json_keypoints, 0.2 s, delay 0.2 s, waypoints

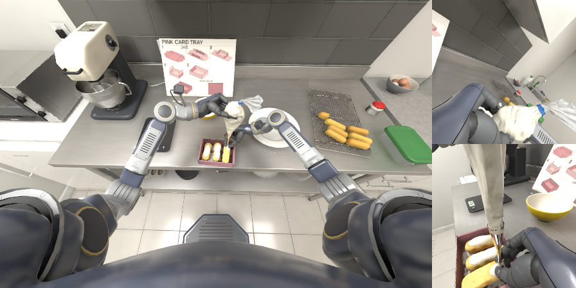R 460 -59 56, -45 46 -76, 71 71 0, 1, tips 16 39 125, 24 55 126, 6 54 125, -10 41 65, -22 40 58. L 470 -69 264, -36 -91 -19, -93 37 -4, 7, tips 14 -26 125, 24 -47 125, 6 -47 126, -10 -42 60, -21 -41 55. Base. Head 0 58. Camera 103 0 639, 53 0 -85, 0 -100 0
{"right": {"points": [514.7, -113.7, 147.5, 452.6, -66.3, 55.7, 467.5, -51.4, 55.7], "thumb": [16.0, 38.7, 124.6], "index": [24.3, 55.2, 125.7], "middle": [6.1, 54.4, 125.0], "ring": [-9.5, 40.7, 64.7], "little": [-21.5, 39.5, 58.3]}, "left": {"points": [513.7, 40.2, 286.6, 458.0, -64.4, 263.8, 482.6, -74.4, 264.8], "thumb": [13.5, -25.6, 125.0], "index": [23.9, -46.8, 124.6], "middle": [6.1, -47.4, 125.5], "ring": [-9.9, -41.8, 59.9], "little": [-21.1, -40.5, 54.7]}, "base": [0.0, 0.0, 0.000], "head": [0.000, 1.013]}

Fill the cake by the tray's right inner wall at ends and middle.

{"right": {"points": [514.2, -113.2, 153.9, 452.4, -66.0, 62.0, 466.5, -51.8, 62.0], "thumb": [15.6, 40.2, 124.2], "index": [24.0, 53.7, 125.2], "middle": [6.9, 54.2, 124.6], "ring": [-9.5, 40.7, 64.8], "little": [-20.5, 39.1, 56.8]}, "left": {"points": [513.1, 41.0, 279.1, 460.8, -65.2, 257.1, 479.5, -72.7, 257.9], "thumb": [15.8, -33.7, 123.7], "index": [22.6, -42.8, 122.7], "middle": [6.2, -43.5, 124.2], "ring": [-10.1, -41.7, 59.1], "little": [-20.7, -40.6, 54.9]}, "base": [-0.1, 0.3, 0.000], "head": [0.000, 1.009]}
